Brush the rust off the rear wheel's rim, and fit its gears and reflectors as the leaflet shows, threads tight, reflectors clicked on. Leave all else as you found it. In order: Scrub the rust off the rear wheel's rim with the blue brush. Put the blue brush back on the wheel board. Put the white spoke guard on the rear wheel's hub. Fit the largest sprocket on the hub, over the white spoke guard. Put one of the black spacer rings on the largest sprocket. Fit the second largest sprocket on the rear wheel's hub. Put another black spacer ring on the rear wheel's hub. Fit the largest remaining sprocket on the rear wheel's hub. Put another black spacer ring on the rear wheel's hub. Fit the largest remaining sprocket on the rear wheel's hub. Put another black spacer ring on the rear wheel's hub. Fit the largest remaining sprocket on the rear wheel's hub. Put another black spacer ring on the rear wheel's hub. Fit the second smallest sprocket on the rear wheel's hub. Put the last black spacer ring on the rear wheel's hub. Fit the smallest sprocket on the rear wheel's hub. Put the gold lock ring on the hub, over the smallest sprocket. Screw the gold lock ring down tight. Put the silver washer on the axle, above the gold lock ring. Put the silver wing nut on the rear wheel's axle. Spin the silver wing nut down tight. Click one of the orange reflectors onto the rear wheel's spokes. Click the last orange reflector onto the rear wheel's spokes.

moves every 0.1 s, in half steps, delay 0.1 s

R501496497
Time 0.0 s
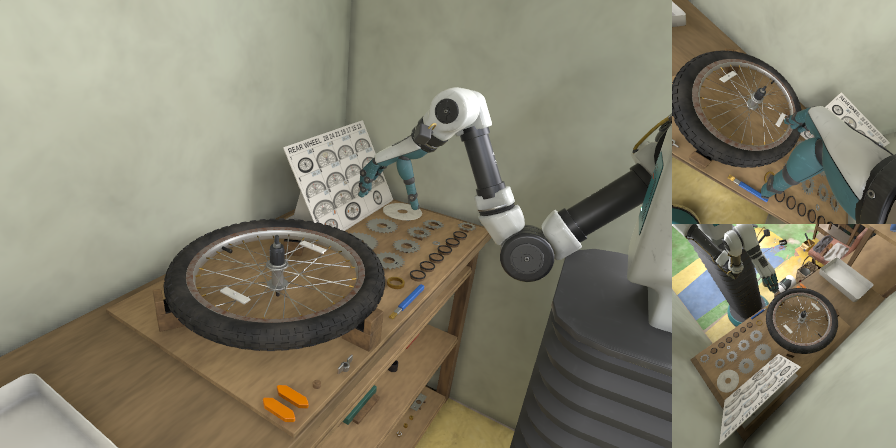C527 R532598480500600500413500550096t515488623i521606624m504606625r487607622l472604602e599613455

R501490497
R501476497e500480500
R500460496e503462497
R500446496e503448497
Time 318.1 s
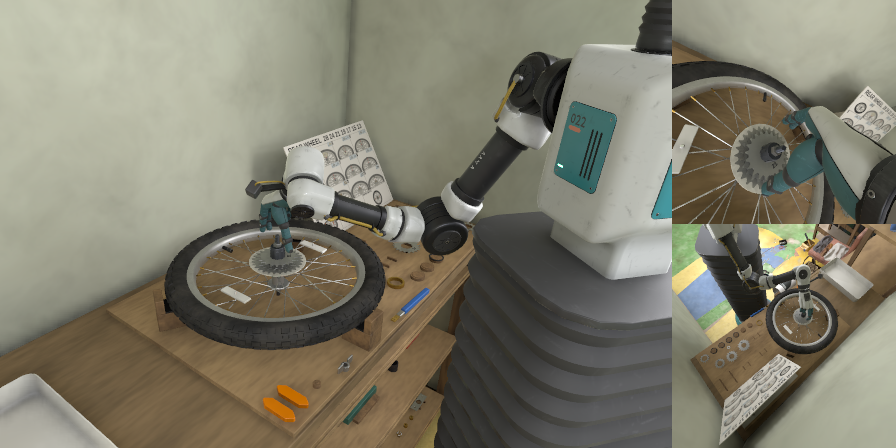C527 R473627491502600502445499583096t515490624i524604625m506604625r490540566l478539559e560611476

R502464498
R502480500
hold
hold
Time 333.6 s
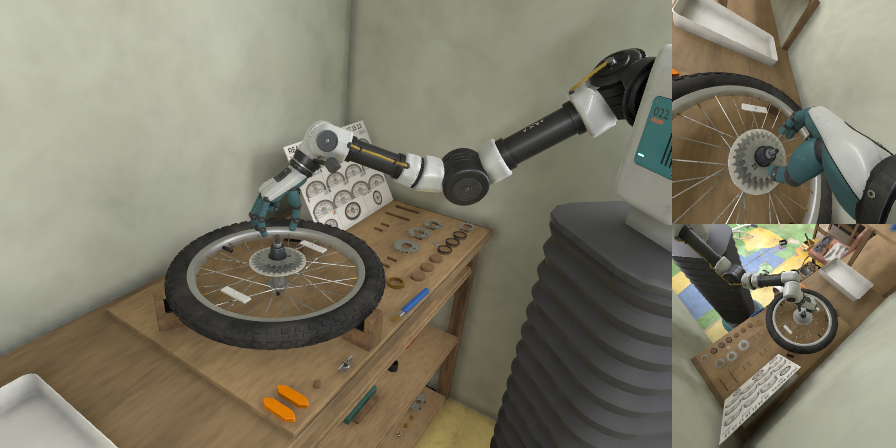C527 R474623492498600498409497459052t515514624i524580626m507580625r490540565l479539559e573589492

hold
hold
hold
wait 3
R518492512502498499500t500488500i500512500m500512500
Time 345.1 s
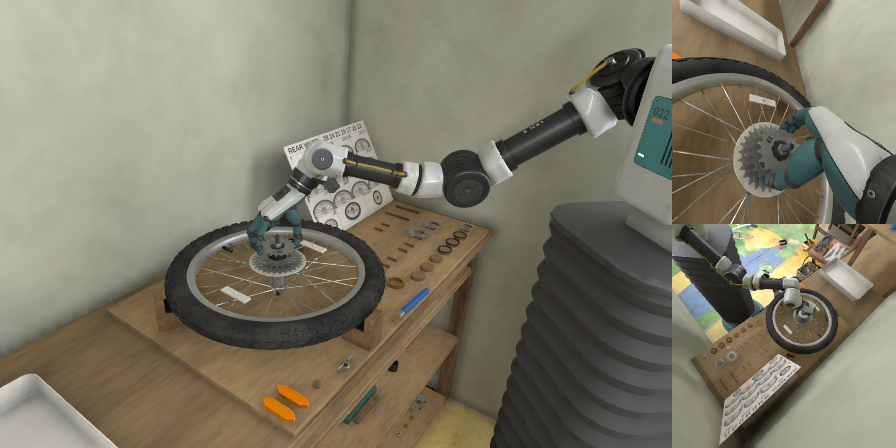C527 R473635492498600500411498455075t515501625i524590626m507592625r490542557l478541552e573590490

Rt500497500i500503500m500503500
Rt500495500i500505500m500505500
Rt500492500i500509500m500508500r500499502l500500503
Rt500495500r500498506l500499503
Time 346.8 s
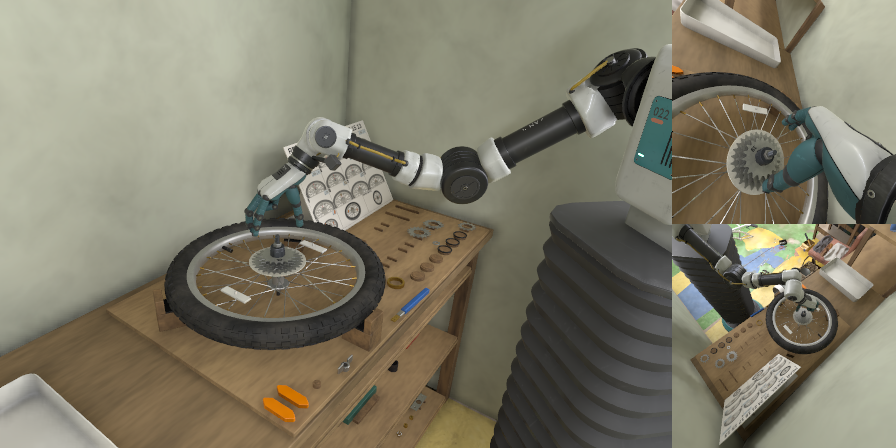C527 R473623491498600500411498455093t515493624i524601625m507601625r490540566l478539560e572588491

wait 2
B500500496
B500501485
B500501470
B501502455
B501502443
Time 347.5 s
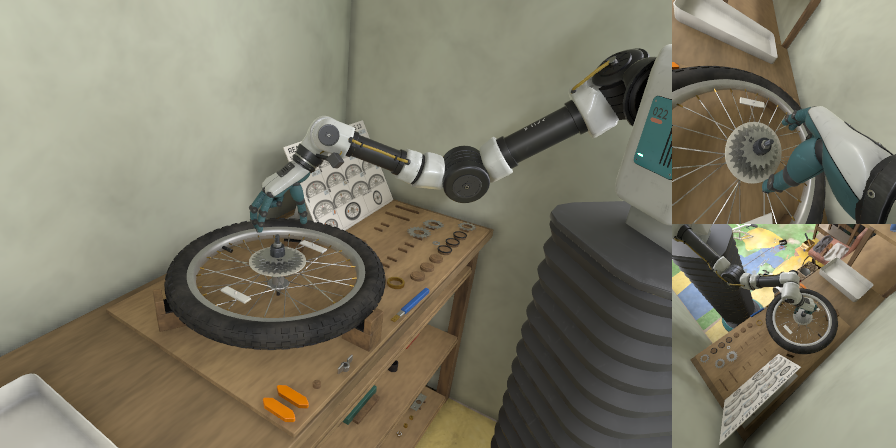C527 R477623502498600500408498461093t515493624i524601625m507601625r490540566l478539560e578588497

B501502435
B501503429
B501503429
B500503433
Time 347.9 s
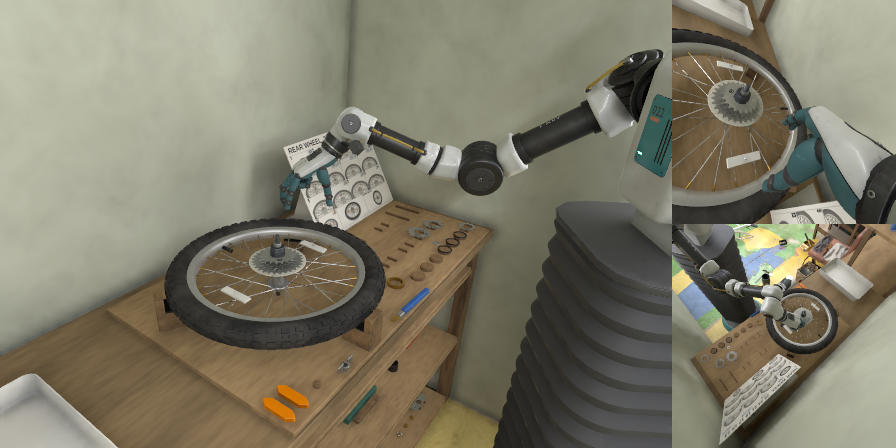C527 R494623532498600501402498480093t515493624i524601625m507601625r490540566l478539560e592588508

B500502441
B501502452
B501501465
B500501480
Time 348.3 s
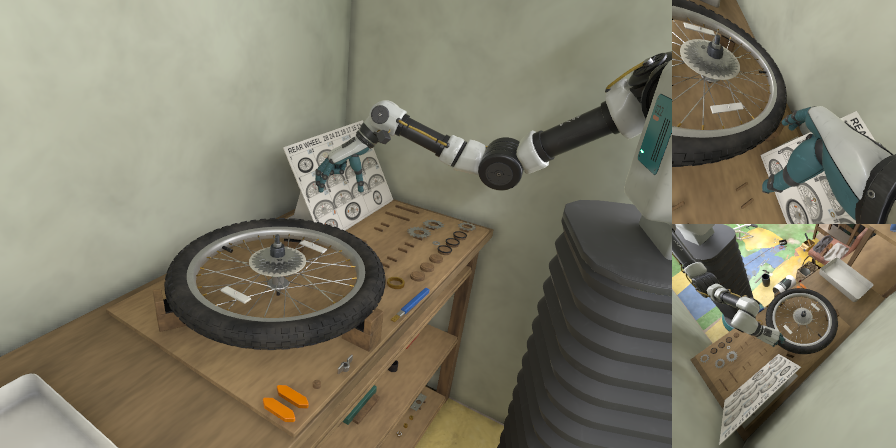C527 R513623555498600501400498496093t515493624i524601625m507601625r490540566l478539560e603588514

hold
hold
hold
hold
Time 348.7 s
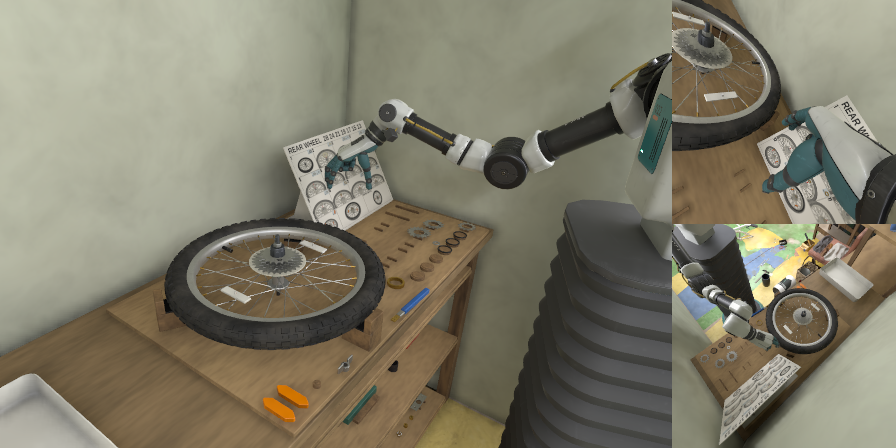C527 R515623557498600501400498498093t515493624i524601625m507601625r490540566l478539560e605588515

hold
R521506497t500512500i500488500m500488500
R546518497
R571532496500498500500t500511500i500489500m500489500
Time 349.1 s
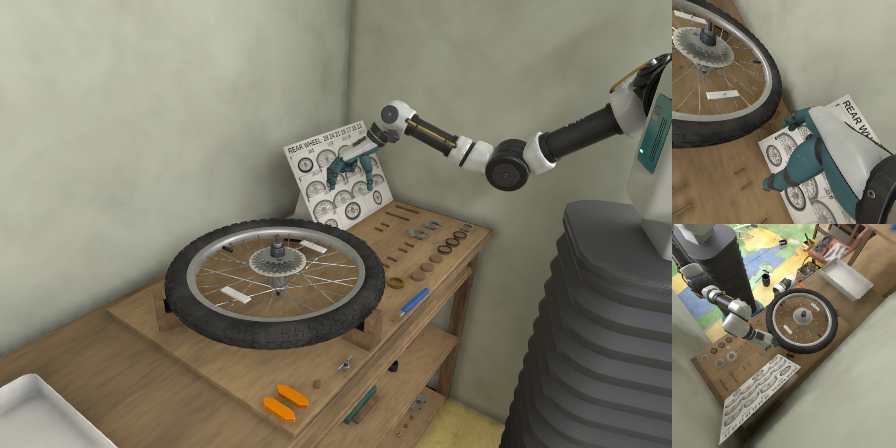C527 R519625557498600501400498498074t515502625i524591626m507592626r490540566l478539560e609592515

R589540498t500510500i500489500m500488500
R598546496499498499500t500503500i500498500m500498500
R601548496499498499500t501513499i499494500m500494499r500500498l501500498
R599550495t500503500i500497500m500497500r500499500l501500500
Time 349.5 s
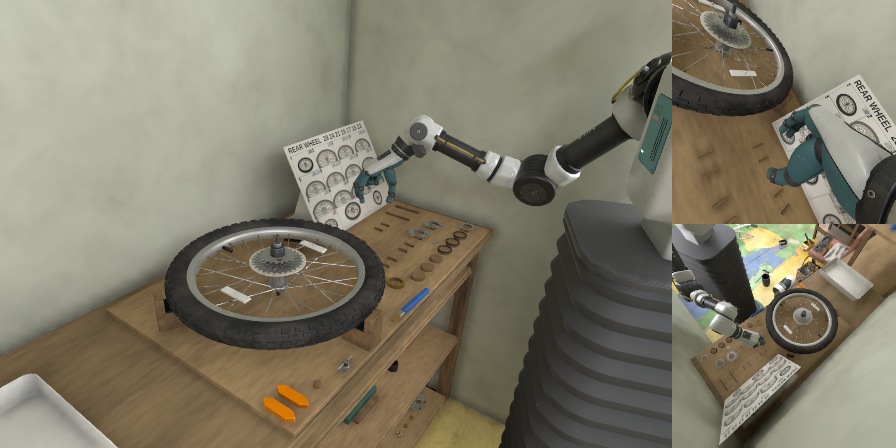C527 R539635557498600501400499497059t515511625i524584626m507584625r490540566l479539560e631601520

R602550495499496499500t500503500r500500501
R601548496t500508499i500495499m500494499r500500499l500501500
R601548496t500499500i500499500m500499500r500501500l500500501
R601550496499498501500t500498500l500500501
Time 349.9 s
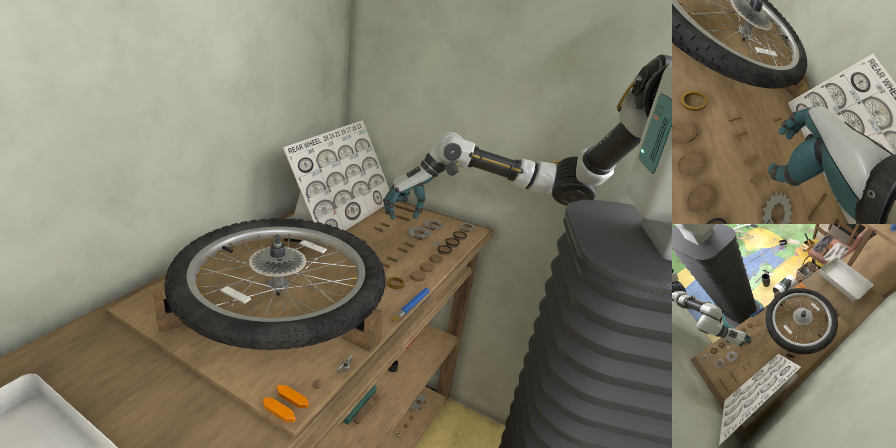C527 R560646556499600501400499495045t515518624i524578625m507578625r490540565l479539559e657601526

R598550496r500500501l500500501
R597548497499498499500
R588544497499498499500l500500499
R570534497
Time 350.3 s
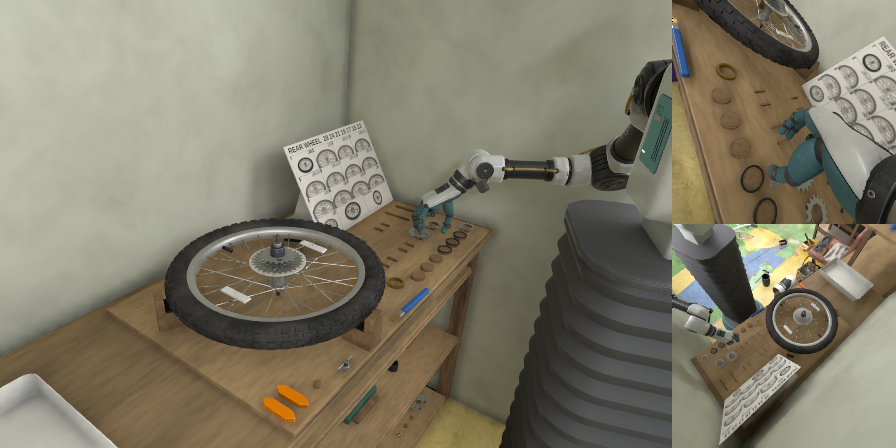C527 R581656556499600500400499494051t515514624i524580626m507580625r490540566l479539560e678591531

R548524497500498500500
R524510497
hold
hold
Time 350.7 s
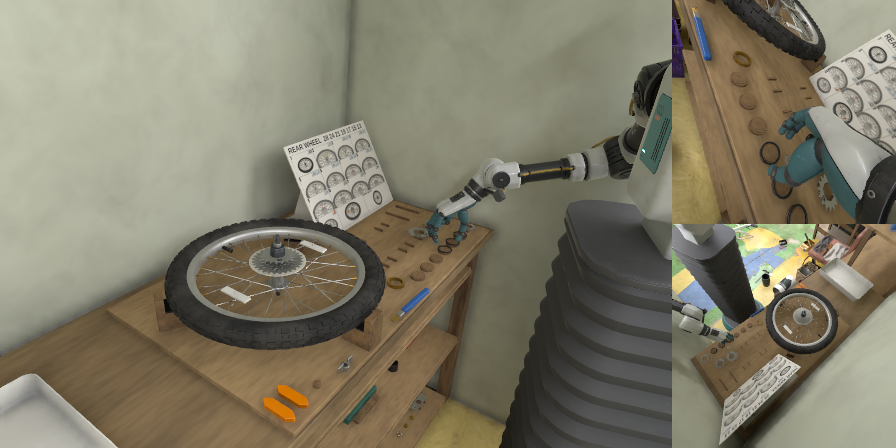C527 R588660556498600500400498493051t515513624i524580626m507580625r490540566l479539559e683587533

hold
hold
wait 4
R496500498
hold
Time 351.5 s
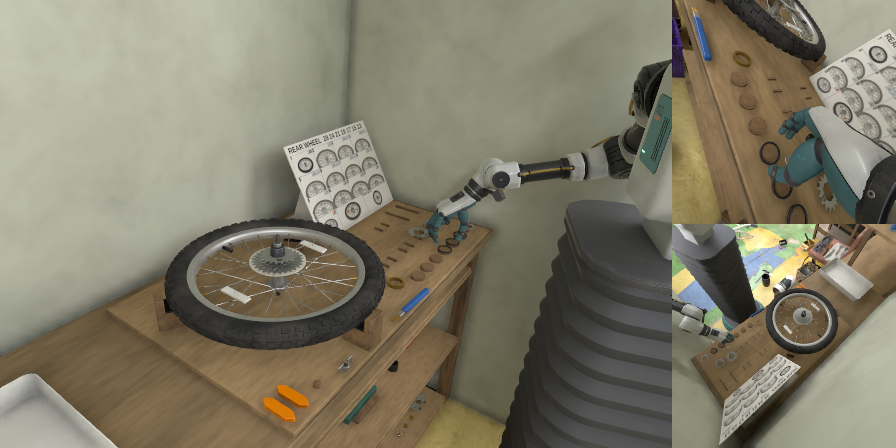C527 R587660556499600500400499493051t515513624i524580626m507580625r490540566l479539559e683587533

hold
hold
R500508497
R502520496
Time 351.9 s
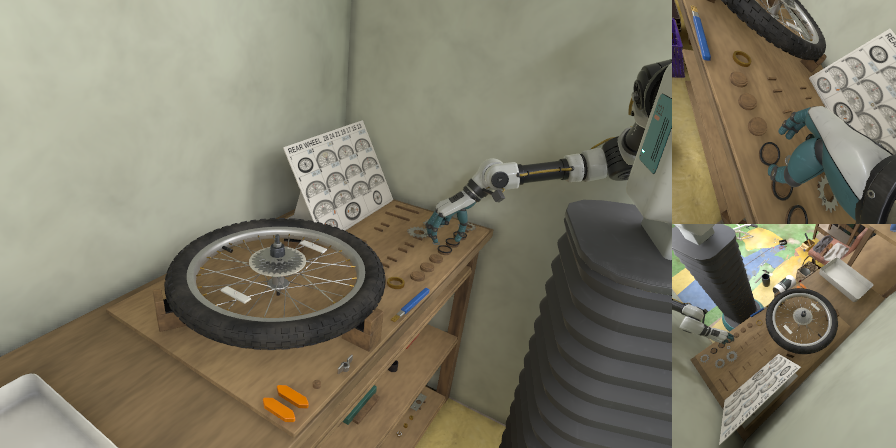C527 R587661556499600500400499493051t515514624i524580626m507580625r490540566l479539559e683588532

R502526496
R502524496
R500520497
R499516499
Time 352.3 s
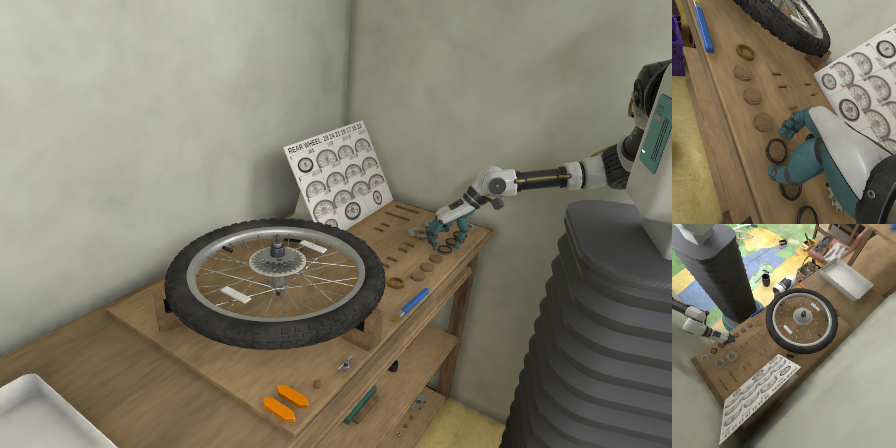C527 R588666555499600500400499493051t515513624i524580626m507580625r490540566l479539559e681593528

R499508499
hold
hold
Rt500512500i500488500m500488500
hold
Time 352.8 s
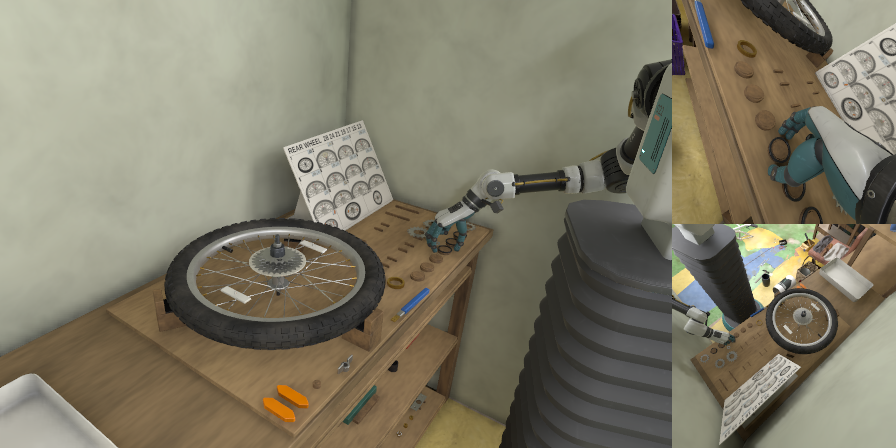C527 R588668555499600500400499493051t515514624i524580626m507579625r490540566l479539559e681594527

Rt500502500i500499500m500499500
Rt500506499i500500499m499499499r500500499
Rt501514497i499496498m499495497r500500497l501500497
Rt501520495i499490498m499489497
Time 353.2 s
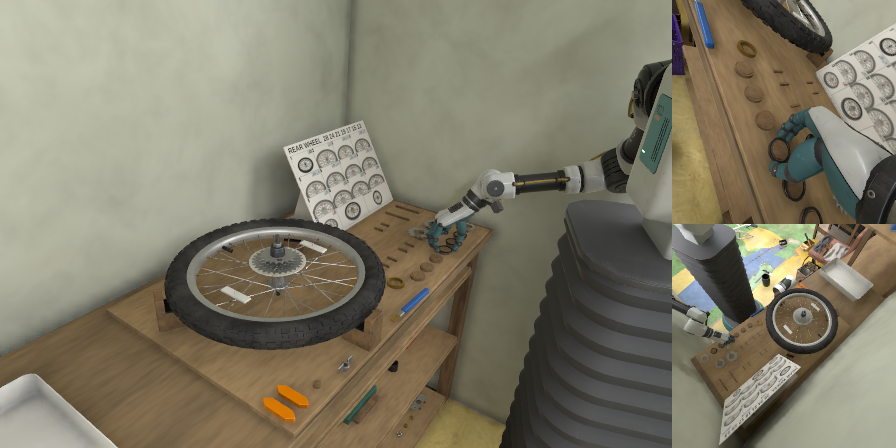C527 R588668555499600500400499493038t515521624i524573625m506574625r490540566l479539559e681594527

R497488497t501518496r500500497
R497472497i499490498r500500497l501500497
R492458499
R483452502500504500500r500500497
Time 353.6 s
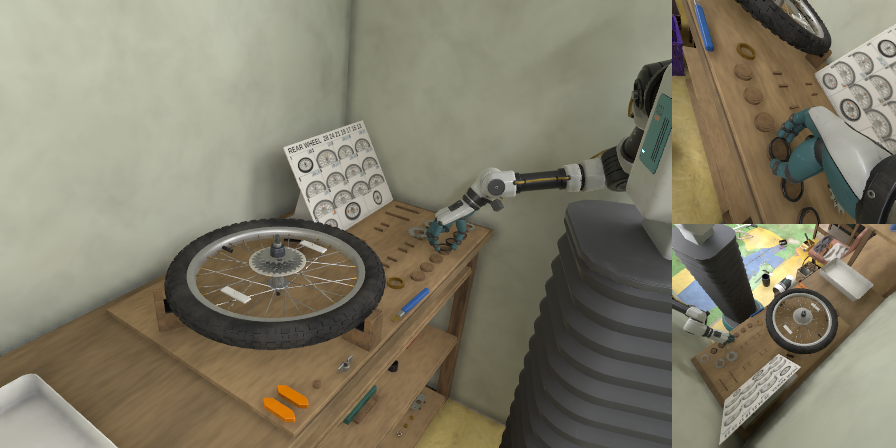C527 R587664555499600500400499493035t515522624i524572625m505573625r490540562l479539555e682591530

R466448504500508500500r500500497l500500498
R443442505500512500500
R426436507499514499500
R419434508500516500500m501491497r500501498l500501499
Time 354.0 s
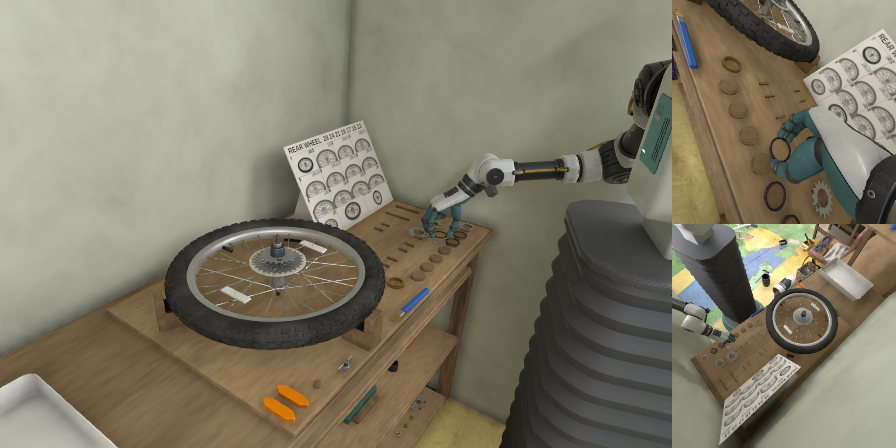C527 R579653557499600500400499499035t515522624i524572625m505572625r490540559l479539553e675592531

R420436509501516499500
R424438508501516499500
R434444507500514500500r500501499l500501499
R454460506500510500500
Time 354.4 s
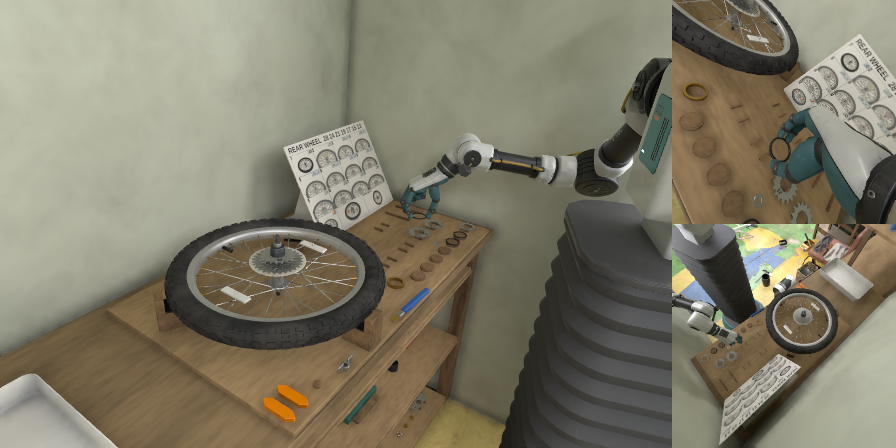C527 R562640559499600500401499511035t515522624i524571625m506572625r490541557l479540552e659599528

R473476503
R489488499501502501500r499501499l500501499
hold
R500496497
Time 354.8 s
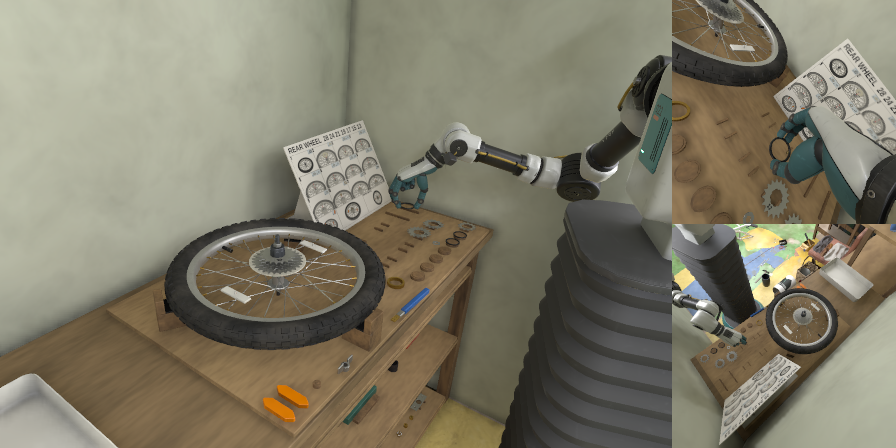C527 R557636560499600500401499515035t515522624i524571625m507572625r490542556l478542551e655600527

hold
B500501503
B502502514
B503505530
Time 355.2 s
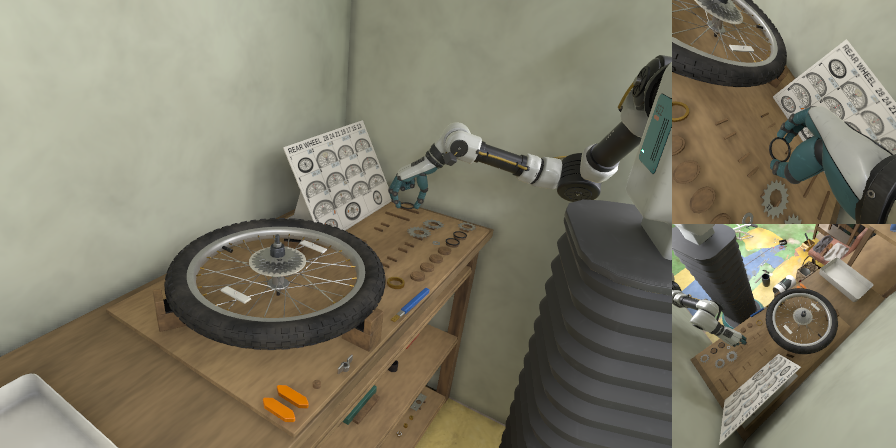C527 R556636559499600500401499514035t515522624i524571625m507572625r490542556l478542551e653600526

B504508546
B506510558
B507511566
B507512570
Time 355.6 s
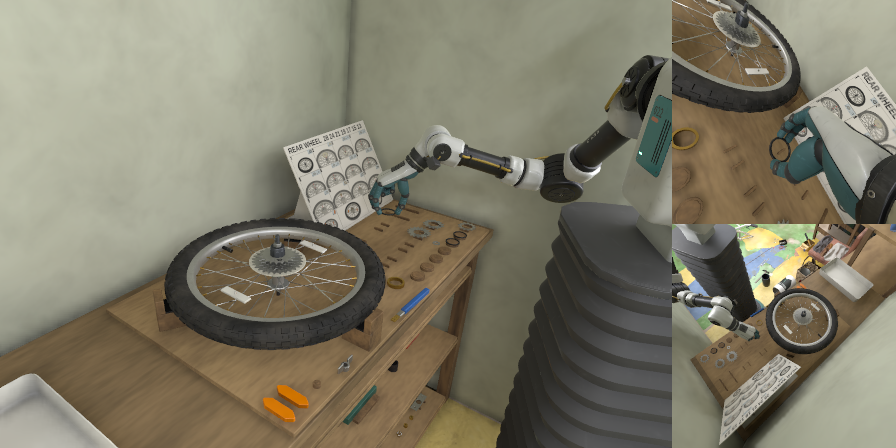C527 R535636542498600500400498499035t515522624i524571625m507572625r490542556l478542551e634600523

B506512570
B506511565
B506510558
B505508547
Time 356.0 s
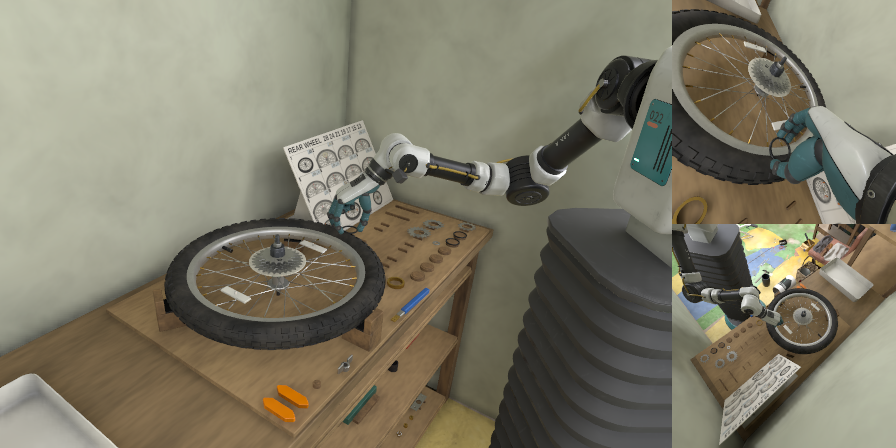C527 R511636513499600500402499479035t515522624i524571625m507572625r490542556l478542551e612600515

B503505532
B501503516
hold
hold
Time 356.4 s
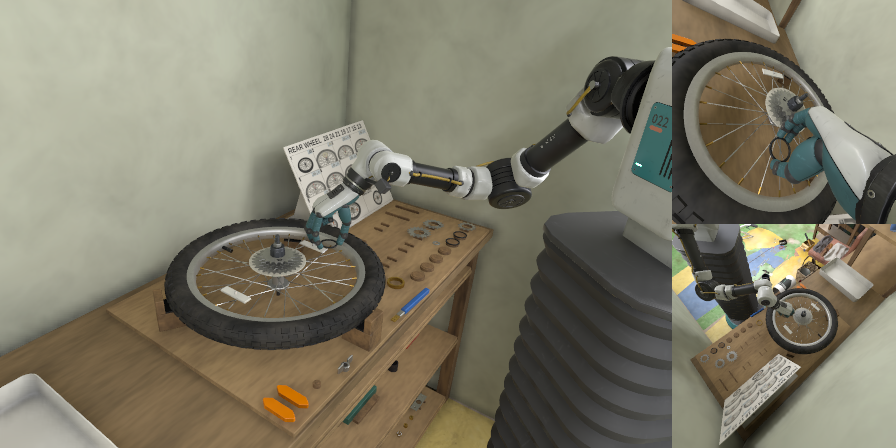C527 R503637500499600500404499471035t515522624i524571625m507572625r490542556l478542551e606600512

hold
hold
hold
R488482493502502499500
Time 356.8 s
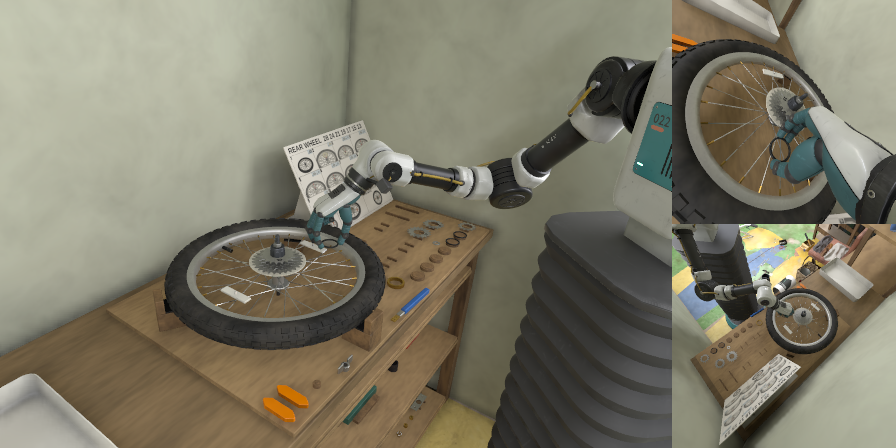C527 R503636501499600500404499471035t515522624i524571625m507572625r490542556l478542551e606600512

R474464489504506499500
R456446484504510499500
R442438480504514499500
R430436475499520498500
